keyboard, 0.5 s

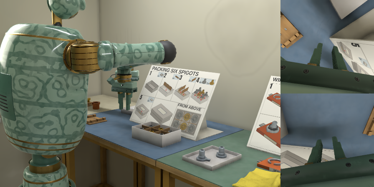R -73 377 1613, 0 100 -1, -88 1 48, 26. L -64 343 1725, 0 100 -1, 99 0 -12, 26. Base. Camera 471, 0 19 98, 100 0 0

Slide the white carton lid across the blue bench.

R> a86 f1 w74 e13 L> d18 f18 w71 e20
